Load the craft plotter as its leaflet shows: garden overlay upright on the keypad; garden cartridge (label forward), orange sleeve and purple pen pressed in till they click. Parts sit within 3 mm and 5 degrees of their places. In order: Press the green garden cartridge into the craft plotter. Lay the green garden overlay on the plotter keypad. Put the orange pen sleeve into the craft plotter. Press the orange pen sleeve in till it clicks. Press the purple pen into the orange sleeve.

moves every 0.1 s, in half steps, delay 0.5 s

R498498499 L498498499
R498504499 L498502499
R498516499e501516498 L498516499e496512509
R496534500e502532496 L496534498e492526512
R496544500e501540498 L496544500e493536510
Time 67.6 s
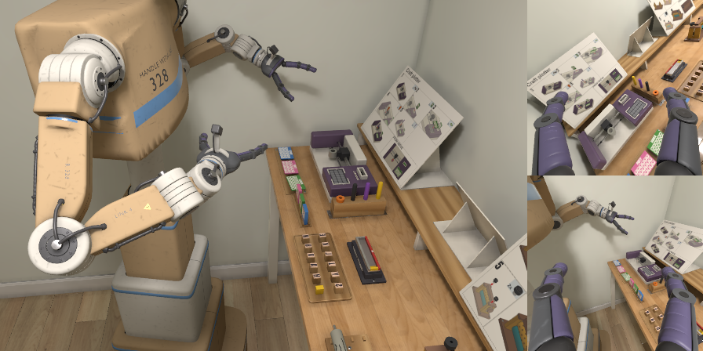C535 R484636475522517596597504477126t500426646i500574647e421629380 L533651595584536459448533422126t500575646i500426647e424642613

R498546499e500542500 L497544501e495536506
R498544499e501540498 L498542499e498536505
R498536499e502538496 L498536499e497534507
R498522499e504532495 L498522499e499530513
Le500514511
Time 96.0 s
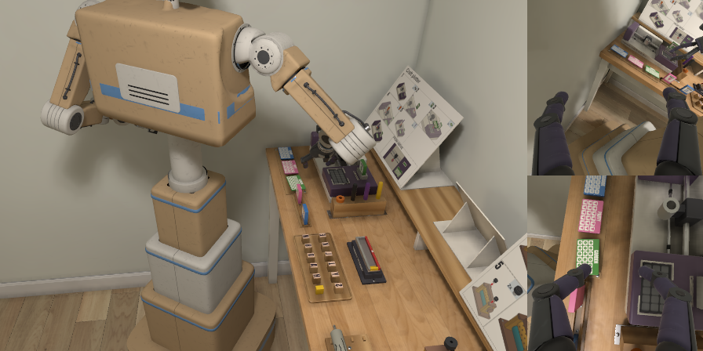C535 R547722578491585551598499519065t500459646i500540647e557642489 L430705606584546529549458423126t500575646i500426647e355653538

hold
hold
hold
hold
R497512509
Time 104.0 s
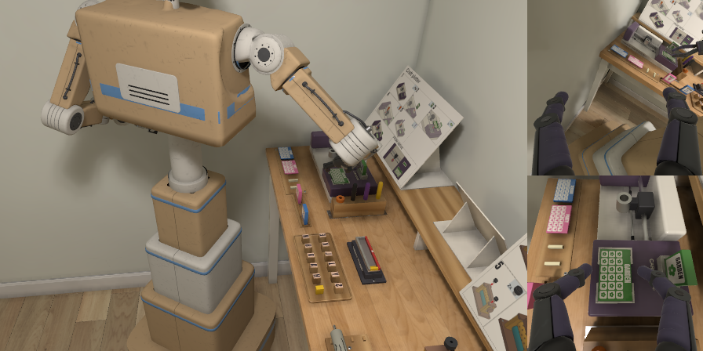C535 R569722574495576565600500507062t500460646i500539647e556639483 L430705606584546529549458423126t500575646i500426647e355654538

R486492474501536498500
R486492474501536498500
R486494474501536498500
R486498474501536498500
R486500474501536498500
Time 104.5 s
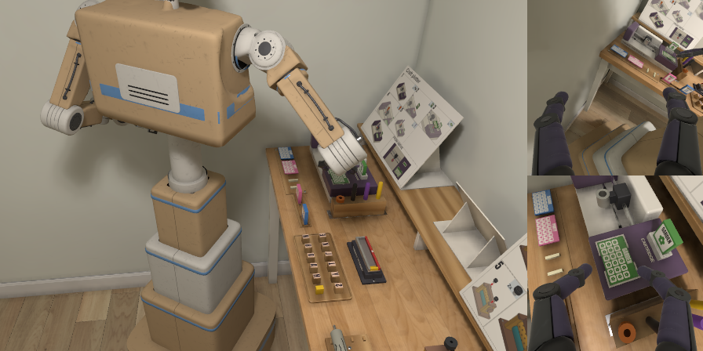C535 R566719566516576563597501474062t500460646i500539647e547640472 L430705605584546529549458423126t500575646i500426647e355654538

R487502476501536498500
R488504474501536498500
R488506474500536500500e426530515
R487506476498536499500e430528523
R487506476499536497500
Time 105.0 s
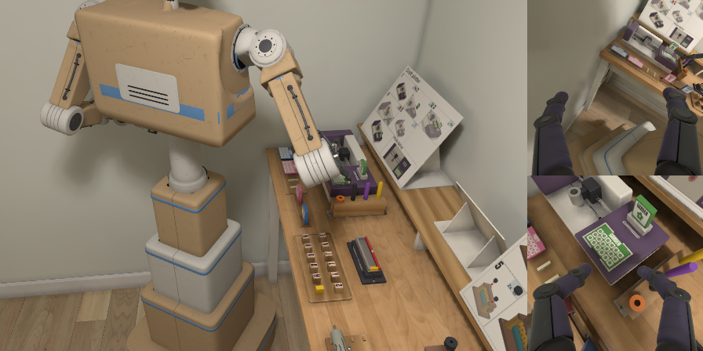C535 R564718558537575555583500444062t500460646i500539647e531645466 L430705605584546529549458423126t500575646i500426647e355654538

R490506475499536497500
R489506477501536498500
R489506477501536498500
R492504482499530497500
R495504485498522499500
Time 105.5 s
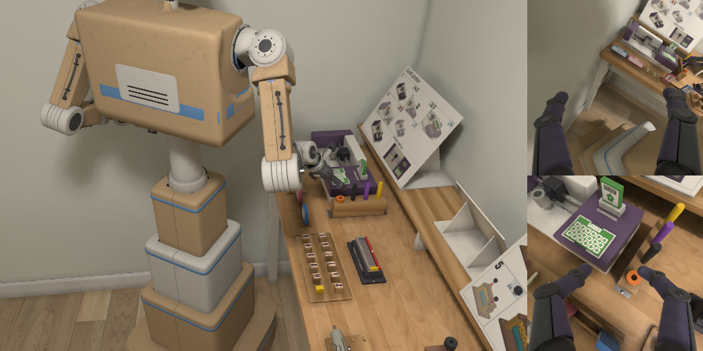C535 R561719550553575540560501420062t500460646i500539647e512652468 L430705605584546529549458423126t500575646i500426647e355654538

R498502493498512499500
hold
hold
hold
R500498500
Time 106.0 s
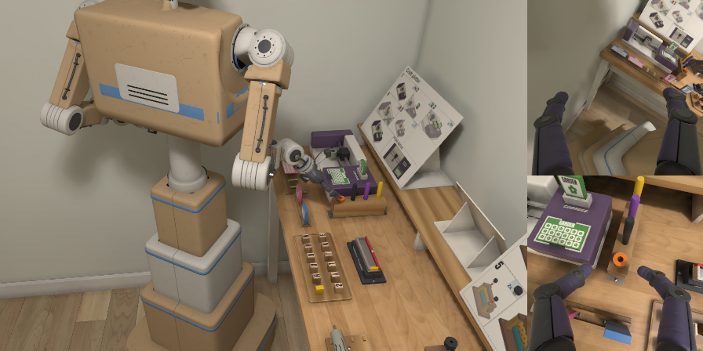C535 R558721543563575521532500405062t500460646i500539647e495658477 L430705605584546529549458423126t500575646i500426647e355653538

hold
R502498501
hold
hold
R502500501
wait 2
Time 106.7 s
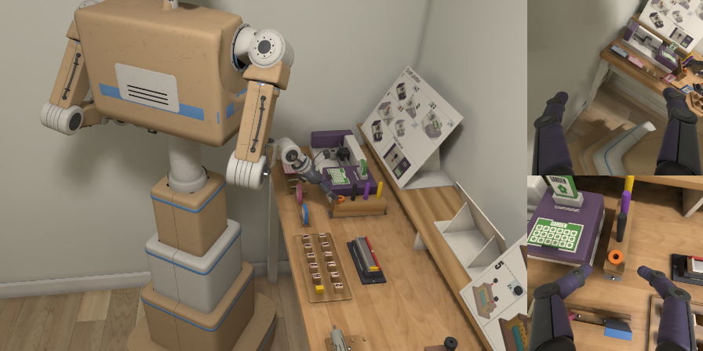C535 R558721542564574518527500404062t500460646i500539647e492659480 L430705605584546529549458423126t500575646i500426647e355653538

R512512502502500501500t500511500i500489500
R524524505t500503500i500495500
R530530507t500503500
R527528508t500502500i500498500
R523526506t500507499i500492499
R519520505t500504500i500495500
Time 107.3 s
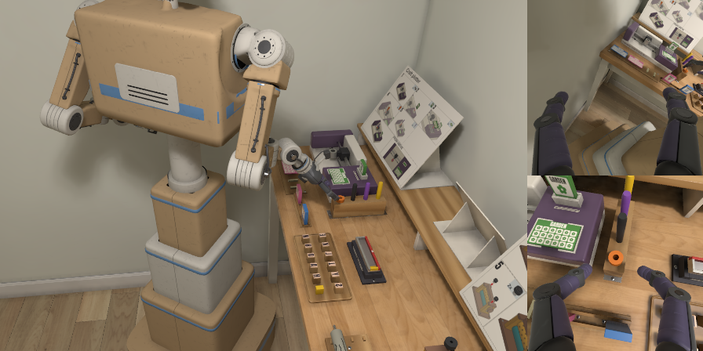C535 R558722542564574518527500404062t500460646i500539647e493659480 L430705605584546529549458423126t500575646i500426647e355653538

R512510502t500503499i500496499
Rt500507499i500491498
Rt500502500i500496500
Rt500505499i500492498
Rt500503501i500498501
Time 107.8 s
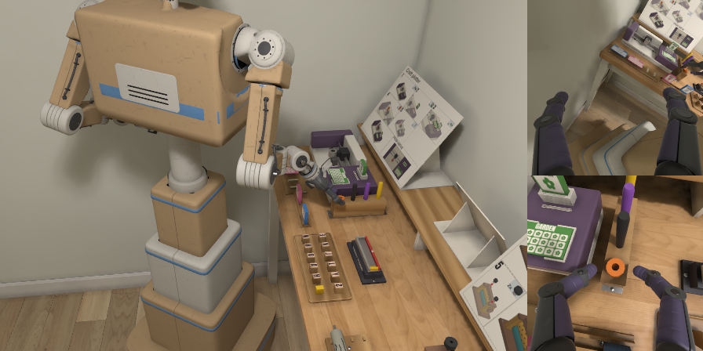C535 R565729544564574518527500404047t500468646i500531647e499661482 L430705605584546529549458423126t500575646i500426647e355653538

R497498501i500497501
Rt500503501
Rt500504500i500496500
Rt500505500i500495500
R499500502t500502500i500500501
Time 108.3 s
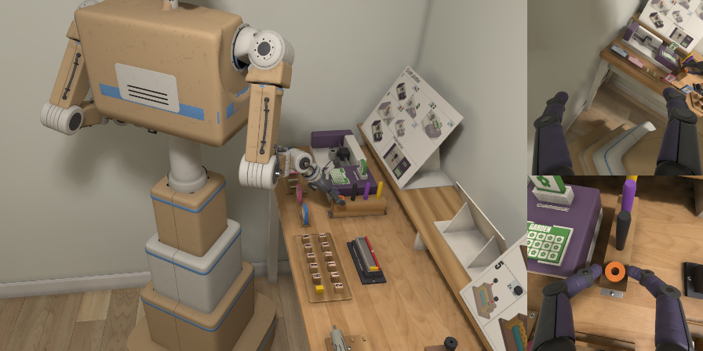C535 R567731544564575518527500404032t500474645i500523646e500661482 L430705605584546529549458423126t500575646i500426647e355653538

Rt500511496i500483494
Rt500522490i500467483
Rt500530484i500456472
Ri500458473
Rt500530484i500458474
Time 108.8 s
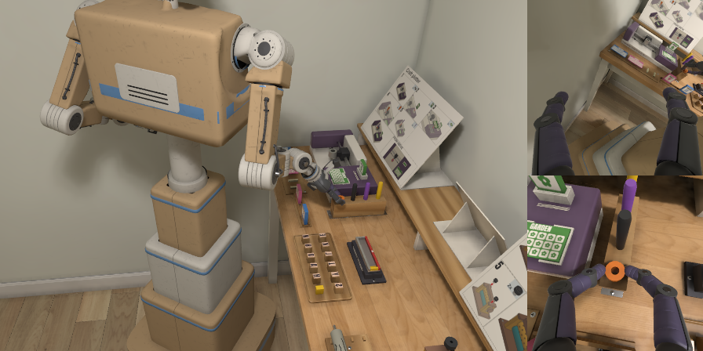C535 R566731544564574518527500404024t500479646i500520647e500661482 L430705605584546529549458423126t500575646i500426647e355653538

Rt500524489i500464481
Rt500518492i500472487
Rt500513495i500479492
Rt500516493i500475489
R500494500t500521491i500468484
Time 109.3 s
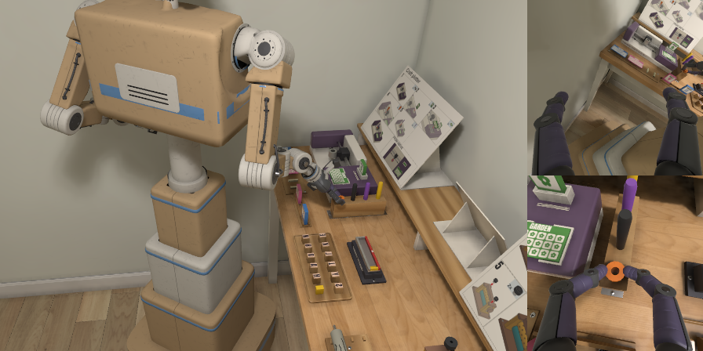C535 R566731544564574518527500404019t500482645i500518645e500661483 L430705605584546529549458423126t500575646i500426647e355653538

R500476500t500520491i500469485e503496491
R500454504t500514495i500478491e502496490
R499438521499496502500t500513495i500479492e500502504
R497436544499492504500t500517493i500474489e501514526
R498454570497490508500t500520491i500470486e509526557
R499474589495486509500t500523489i500466482e517532581
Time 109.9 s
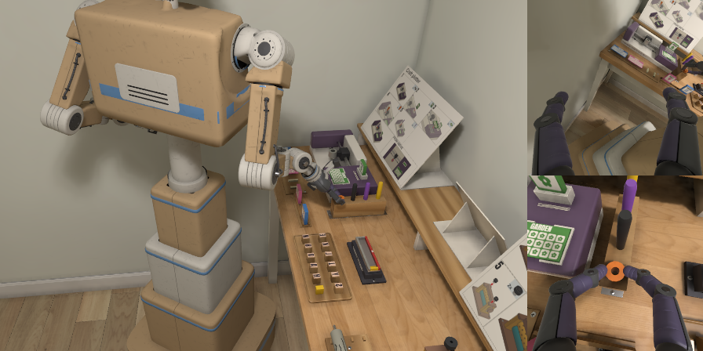C535 R566730544564575518527500404020t500482645i500518646e500661483 L430705605584546529549458423126t500575646i500426647e355653538

R498488599494482511500t500522490i500468484e524528592
R497496601494482511500t500516494i500476490e528522593
R496498603493482512500i500477490e531514595
R497498601493482512500t500519492i500473487e531506590
R497498601496482511500t500522490i500469484e528500587
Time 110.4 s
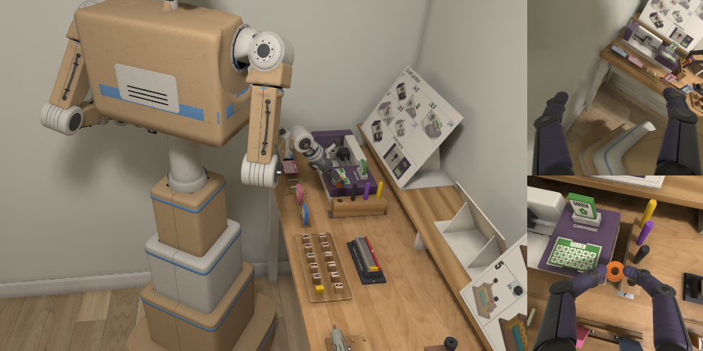C535 R566717556560577521533500406020t500481645i500518646e501664487 L429705605584546529549458423126t500575646i500426647e355654538

R495498600496482511500t500525488i500465481
R495496600496482511500t500528486i500462478
R495496596496482511500t500530484i500458474
R497496578497484509500
R497496554497488508500
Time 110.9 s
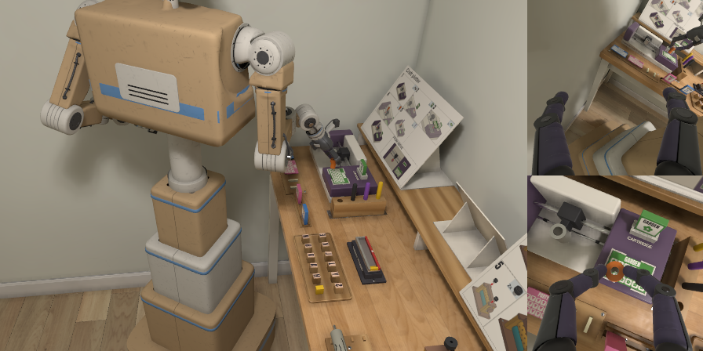C535 R564716584548584525549499413020t500481646i500518646e508669512 L430705606584546529549458423126t500575646i500426647e355653538

R498496529
R498496506
R499496497502500501500t500524488i500464480
Rt500518492i500472487
Rt500513495i500480492
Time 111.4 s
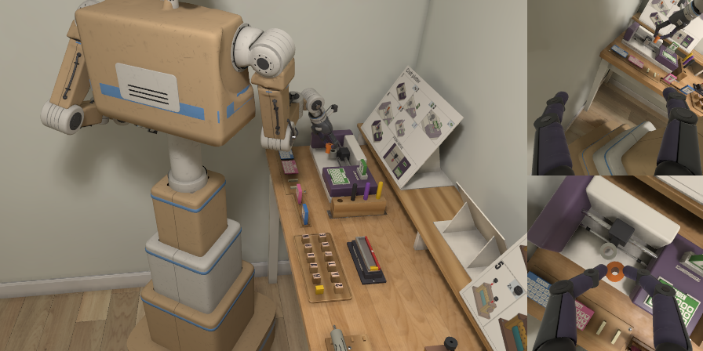C535 R563717609536589527561500421019t500482645i500518646e513666535 L430705606584546529549458423126t500575646i500426647e355653538

hold
hold
R500498496
hold
hold
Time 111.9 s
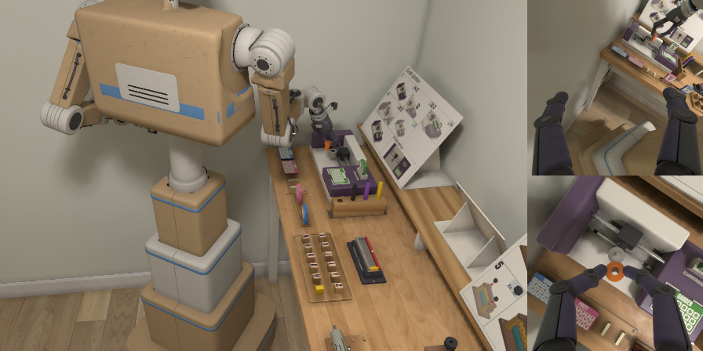C535 R563716611534590528563501422020t500481645i500518646e513664539 L430705606584546529549458423126t500575646i500426647e355653538

hold
R511500504
R519504511499500502500
R522506515499500504500
R524506515t500516494i500477491
R519508511
R514508507t500519492i500473488
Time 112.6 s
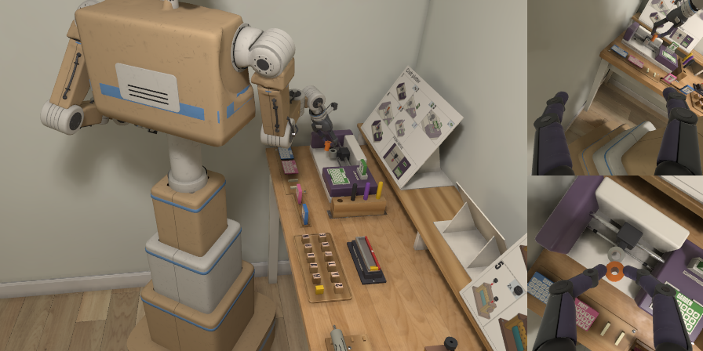C535 R563717611534590528563501422020t500481646i500518646e513664538 L430705606584546529549458423126t500575646i500426647e355653538

R509504503t500518492i500474488
R506502502t500514495i500479492
R504500501503500497500
R500500500507500492500
R496502494514500484500
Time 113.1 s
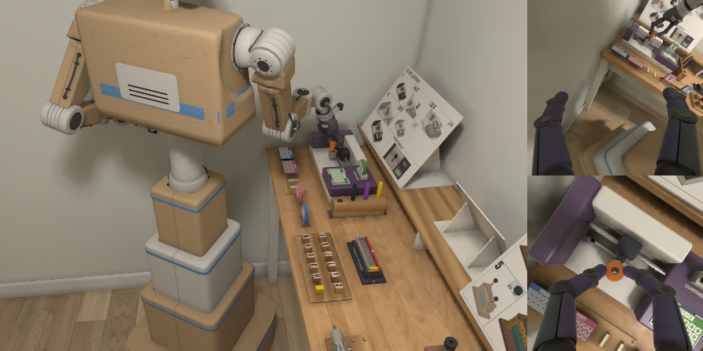C535 R569719615532591527562501422020t500481646i500518646e514662544 L430705606584546529549458423126t500575646i500426647e355653538

R489504490519500477500
R487506489520500475500t500517493i500478490
R489508490519500477500
R492510493512500485500t500520491i500473487
R497512497t500523490i500469485
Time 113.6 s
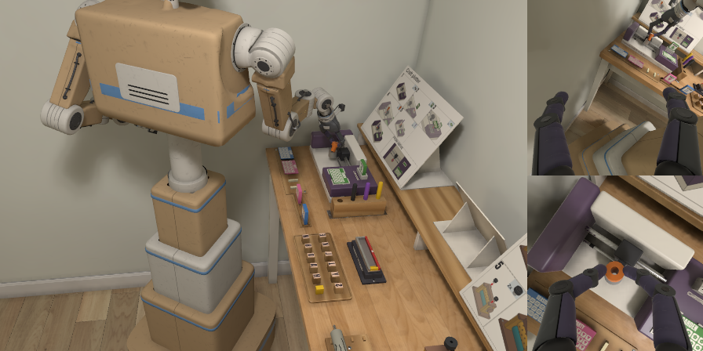C535 R571720616535589529563501422020t500481646i500518646e514662545 L430705606584546529549458423126t500575646i500426647e355653538

R499512497t500517493i500477490e506502496
R501508498t500514495i500480492
R500506496
R501502498
hold
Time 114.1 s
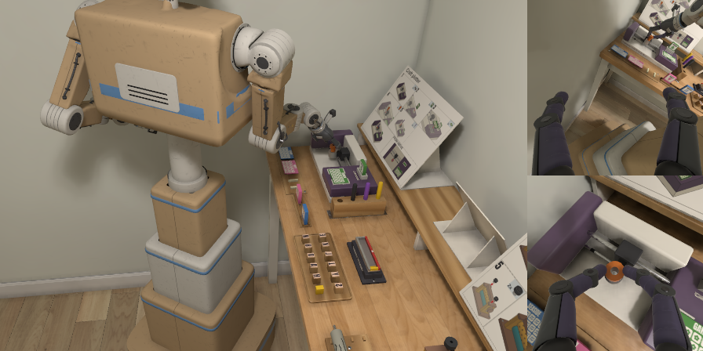C535 R568722614550576542563502422020t500481646i500517646e505666535 L429705606584546529549458423126t500575646i500426647e355653538

R501498498
hold
hold
Rt500508497i500490496
Rt500501500i500499500
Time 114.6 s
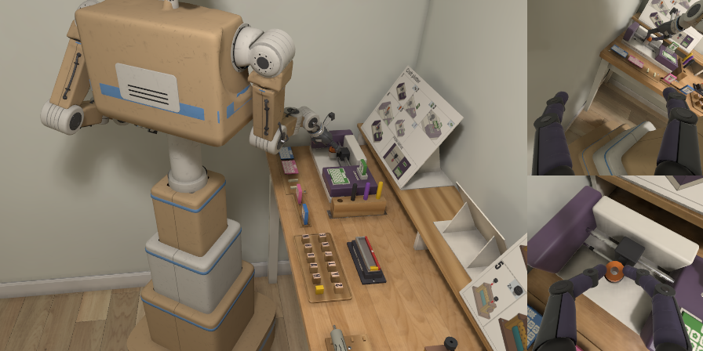C535 R568725614550575542563501422020t500481646i500517646e505666534 L430705606584546529549458423126t500575646i500426647e355653538

Rt500498500i500502500
Rt500496500i500504500
Rt500494500i500507500
Rt500494500
Rt500497500
hold
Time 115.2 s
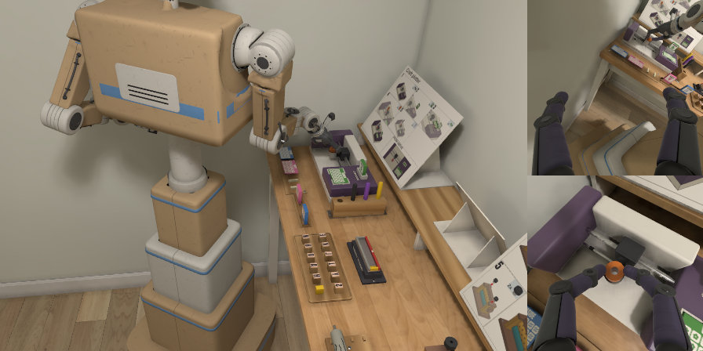C535 R568725614550575542563501422023t500479646i500519646e505666535 L430705606584546529549458423126t500575646i500426647e355654538

R499498497t500501500
R498502499501500496500
R496502499
R497500497499500497500
hold
hold
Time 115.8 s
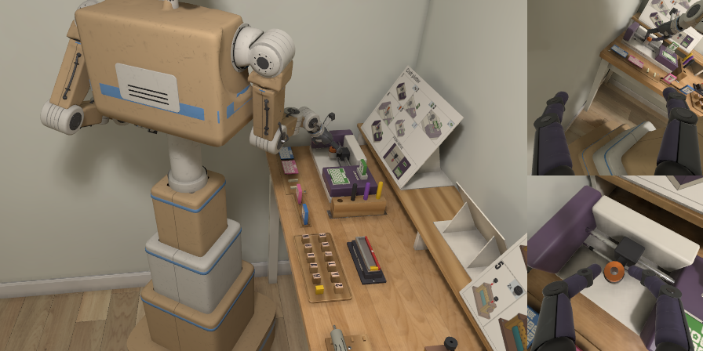C535 R569725614550575542563501422036t500473646i500526647e505666535 L430705606584546529549458423126t500575646i500426647e355654538

R500496500t500505500i500495500
hold
Rt500505500i500495500
Rt500505500i500495500
Rt500505500i500495500
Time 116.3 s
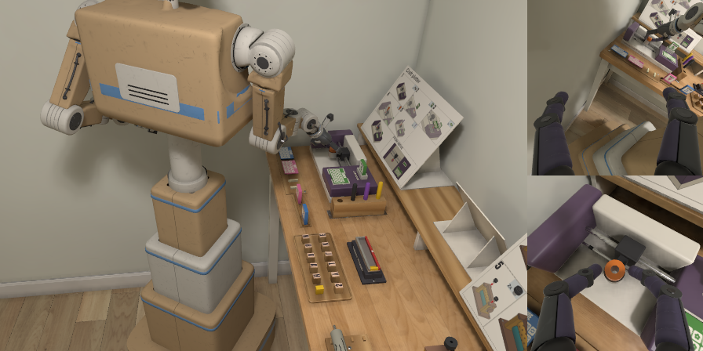C535 R568726614552574542563500422036t500474646i500526647e505666535 L430705606584546529549458423126t500575646i500426647e355654538

Rt500501500i500498500
Rt500511495i500483493
Rt500523489i500467483
Rt500531483i500457473
hold
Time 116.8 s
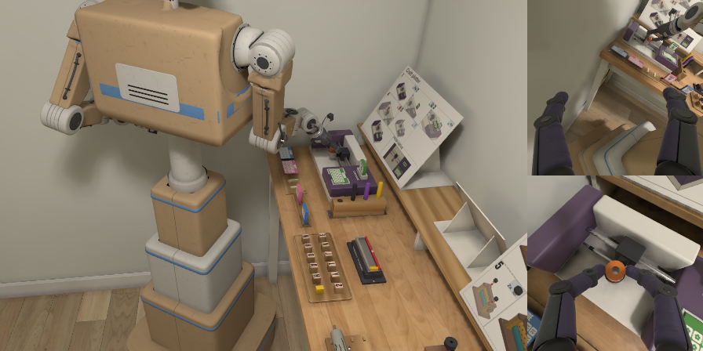C535 R568726615552574542563500422024t500480646i500520647e505666535 L430705606584546529549458423126t500575646i500426647e355654538

hold
R500492496
R500490496
R501498496
R501510498
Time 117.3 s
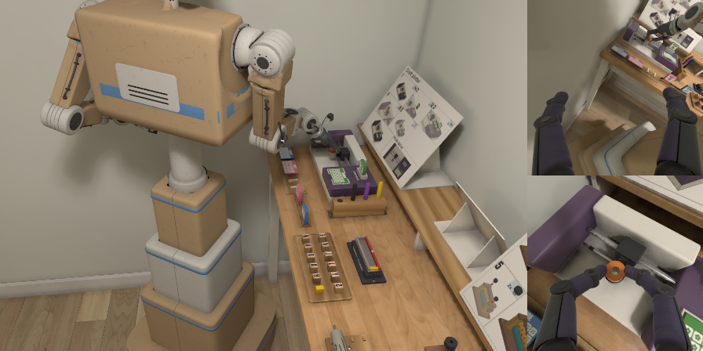C535 R568726615552574542563500422019t500482645i500518646e505666535 L430705606584546529549458423126t500575646i500426647e355654538

R499516497
R500516496
R500520496
R500524496
R500524496
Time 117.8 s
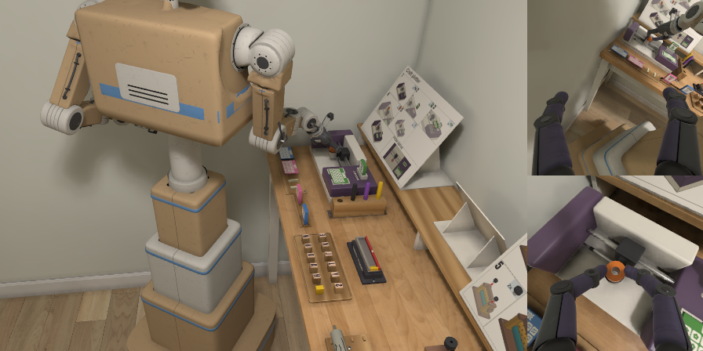C535 R568726615552574542563500422019t500482645i500518646e505666534 L430705606584546529549458423126t500575646i500426647e355653538

hold
R500512494
R500504494
R500498494
R500494494
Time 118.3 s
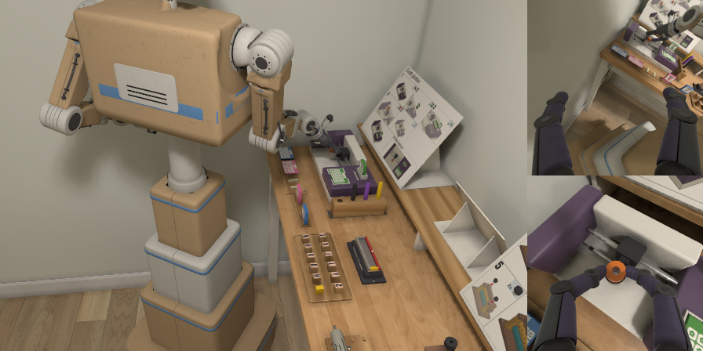C535 R568727615553573543563500422019t500483645i500518645e505666535 L429705605584546529549458423126t500575646i500426647e355653538

R500494496
hold
hold
hold
R500496496t500523489i500467483
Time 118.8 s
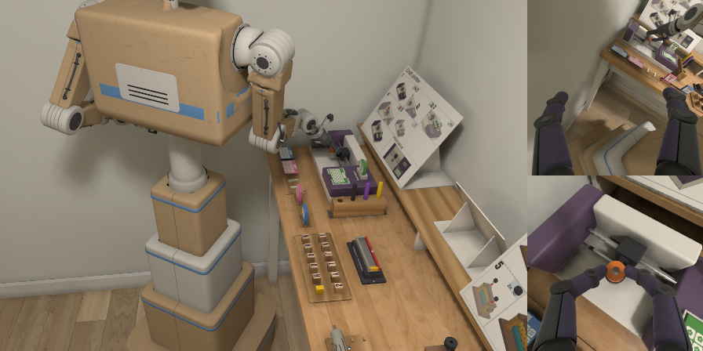C535 R568727615552574542563500422019t500483645i500518645e505666535 L430705606584546529549458423126t500575646i500426647e355654538

R500498496t500508497i500488496
Rt500499500i500501500
Rt500497500i500503500
Rt500496500i500505500
Rt500490500i500511500
R501496498t500490500i500509500
R500478494t500494500
R500458487i500502500
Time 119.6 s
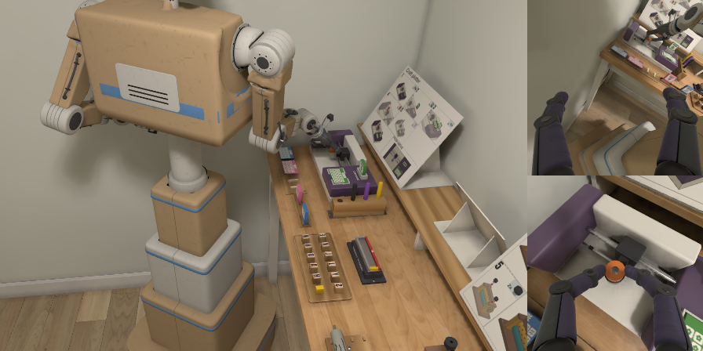C535 R568726615552574542563500422023t500480646i500519646e505666535 L430705606584546529549458423126t500575646i500426647e355653537

R504452459501502503500i500501501
R512460426499504502500e492514440
R515468406499504502500e493512425
R516474399499504502500e490508424
R518480398497506501500e486502427
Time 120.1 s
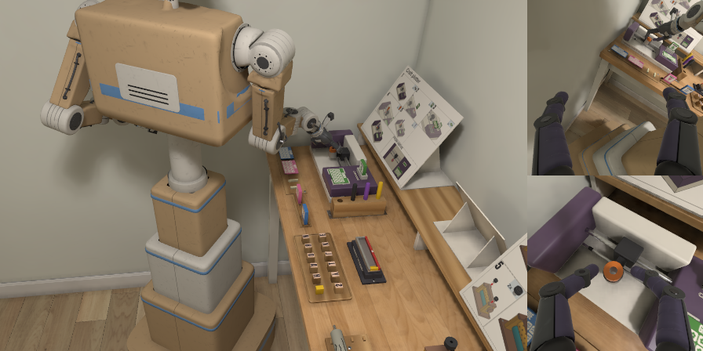C535 R568724614552574542563500422043t500469646i500529646e505666534 L430705606584546529549458423126t500575646i500426647e355654538

R517484395497506501500e483498425
R517486395499506502500
R516490397499504502500
R517492395499504504500
R517494395499504504500
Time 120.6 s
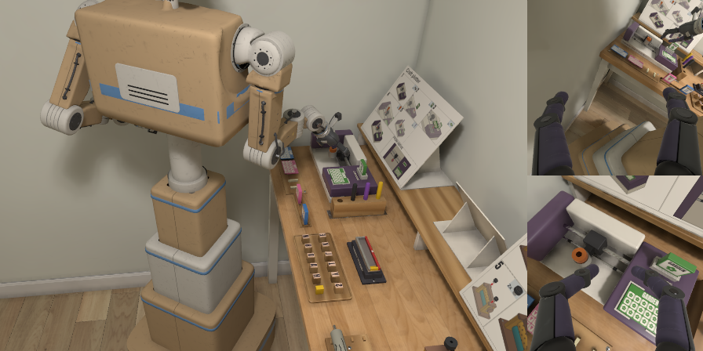C535 R572715592552576540560501420044t500470646i500530647e502669518 L430705606584546529549458423126t500575646i500426647e355653538

R516496399497504501500e487484442
R513496400497504501500e497482439
R512498415499504502500e505482446
R508500437
R504500465499502502500
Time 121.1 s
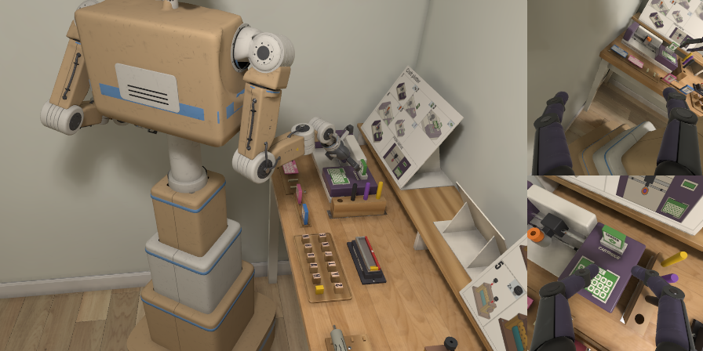C535 R576712564552577536556501417044t500470646i500530647e496667499 L430705606584546529549458423126t500575646i500426647e355654538

R502498490
hold
hold
hold
hold
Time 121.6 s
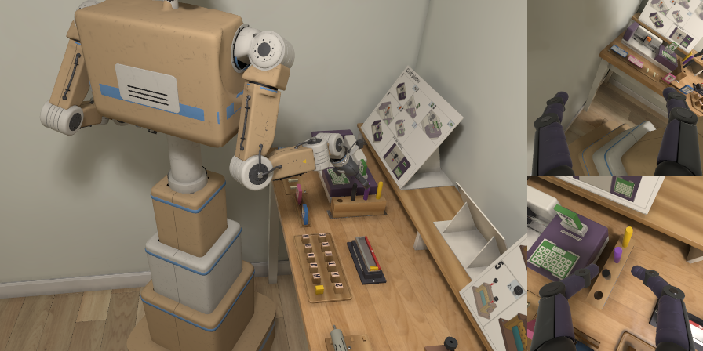C535 R580712541552578534554500416044t500470646i500530647e495662485 L430705605584546529549458423126t500575646i500426647e355654538

R499498504
hold
R499498504
hold
hold
hold
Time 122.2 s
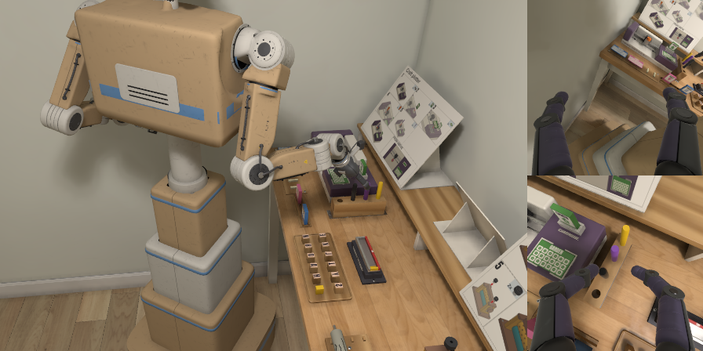C535 R580712541552579533553500415044t500470646i500530647e495662484 L430705605584546529549458423126t500575646i500426647e355654538

R514516507t500504501i500494500
R526536516500498500500
R531540520t500504500
R530538517
R522534515t500509497i500488496
R517526513t500503500i500497500
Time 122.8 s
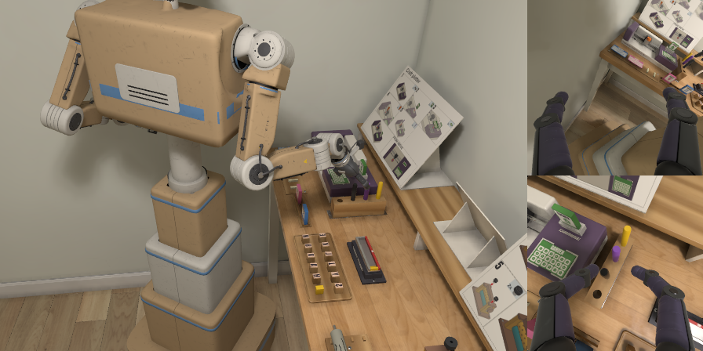C535 R580712542552579533553500415044t500470646i500530647e495662484 L430705605584546529549458423126t500575646i500426647e355654538

R510514508t500508498i500488496
Rt500498501i500504501
Rt500498501i500504501
hold
hold
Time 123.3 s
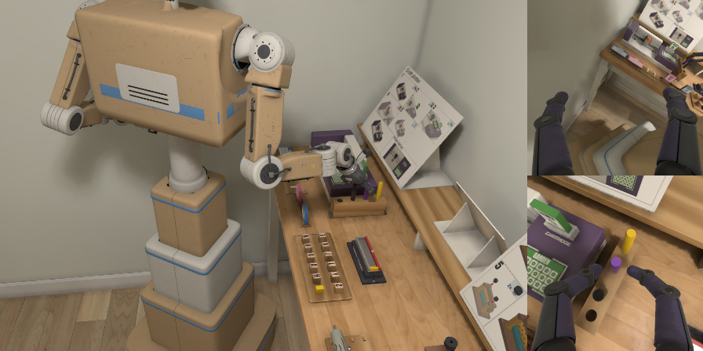C535 R587722546551579534554501416030t500476645i500522646e502665490 L430705605584546529549458423126t500575646i500426647e355654538

hold
R498496499t500505500i500496500
hold
R498496499500502500500t500505500i500496500
Rt500505500i500496500
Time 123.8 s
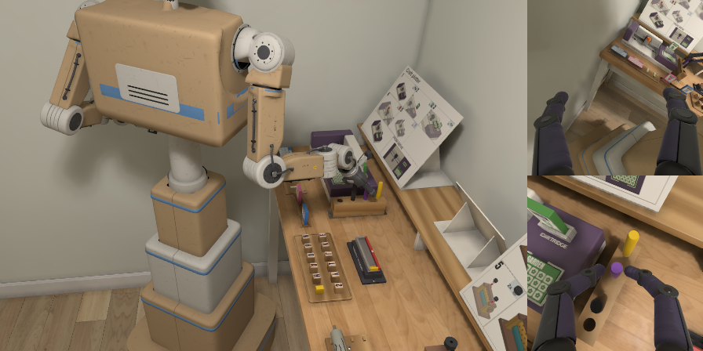C535 R588724547552579533554500416027t500478646i500521646e503665491 L430705605584546529549458423126t500575646i500426647e355654538

Rt500505500i500496500
Rt500505500i500496500
Rt500505500i500496500
Rt500505498i500492497
Rt500516491i500475487
Rt500526484i500461475
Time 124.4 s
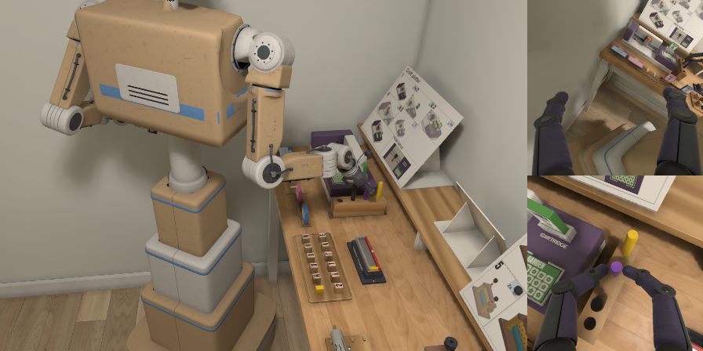C535 R588724547552579533553501415017t500484646i500517646e502665491 L430705605584546529549458423126t500575646i500426647e355654538

Rt500528482i500459472
hold
Rt500527484
hold
R498494499
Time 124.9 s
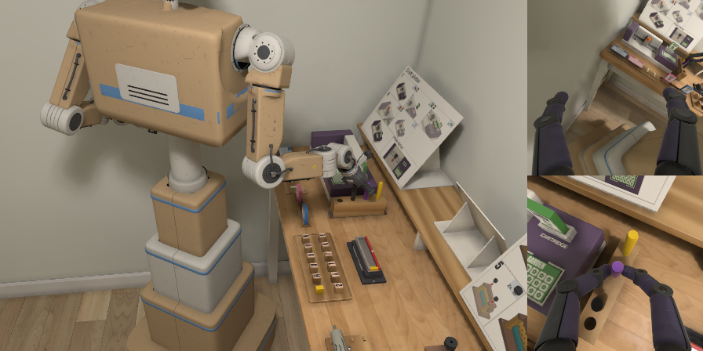C535 R588724547552579533553501415010t500488646i500514646e502665491 L430705605584546529549458423126t500575646i500426647e355654538

R498476499
R500456500
R500436500
R499422504
R494422517500496500500e523500502
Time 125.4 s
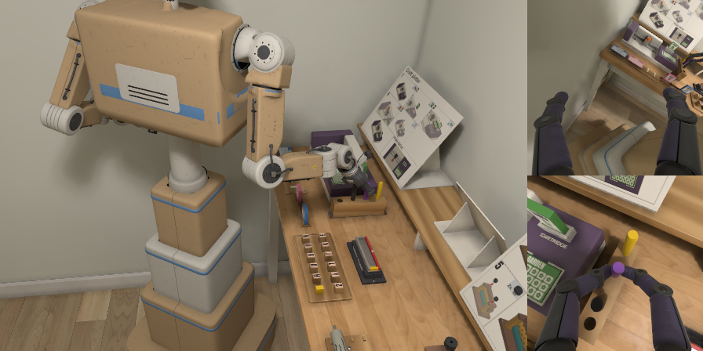C535 R588724547552579533553500415008t500490644i500514645e502665491 L430705605584546529549458423126t500575646i500426647e355654538

R488428532500494500500
R480446554500490500500
R471468574499488502500
R466484588499486502500
R464492591500484500500
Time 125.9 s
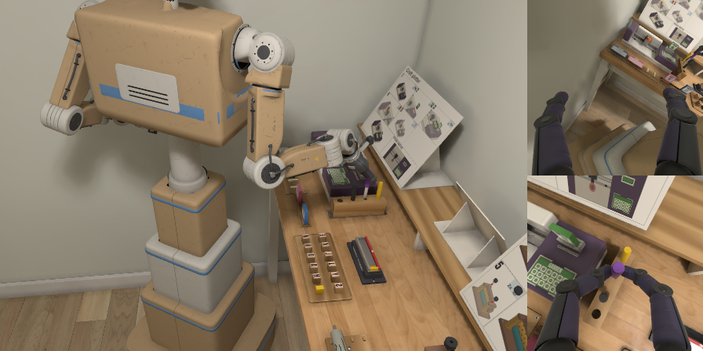C535 R588709547552579533553500415008t500490644i500514645e503665491 L430705605584546529549458423126t500575646i500426647e355654538

R464496591500484500500e544496495
R462498591502484501500e560494499
R463500589502484501500e562494512
R462500591500482500500e560496528
R462498591500484500500e551498542
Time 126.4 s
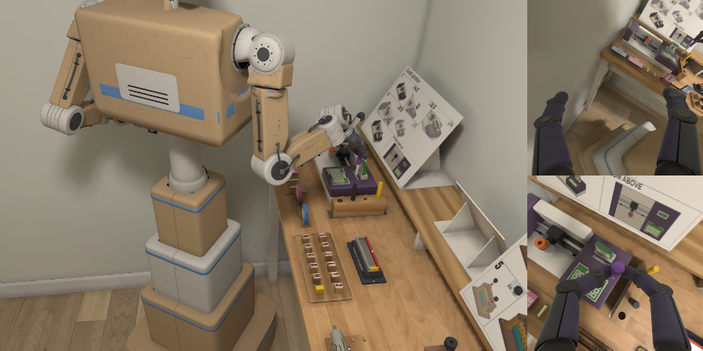C535 R581699565548579538562500421008t500490644i500514645e508667498 L430705606584546529549458423126t500575646i500426647e355653538

R465498585502484501500
R470496570502486501500
R475496551502490501500
R486496527
hold
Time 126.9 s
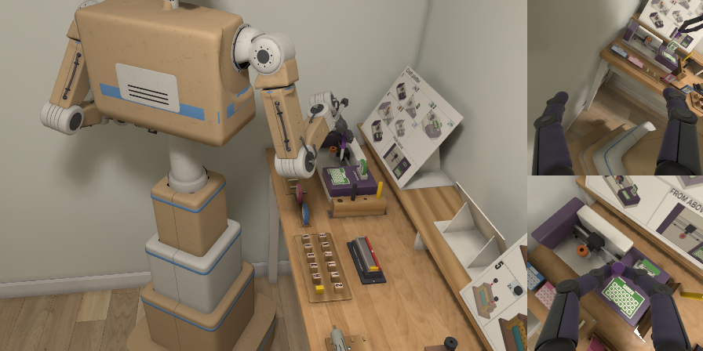C535 R571699590542579544573500432008t500490644i500514645e524665500 L430705606584546529549458423126t500575646i500426647e355653538

hold
hold
hold
hold
R497498497
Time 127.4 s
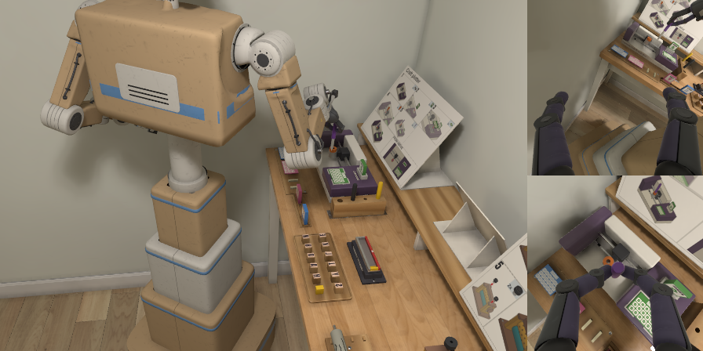C535 R565699604538579548578500438008t500490644i500514645e530665511 L430705606584546529549458423126t500575646i500426647e355654538

hold
hold
hold
R504500518499500497500
R509504539
R514506548497500497500
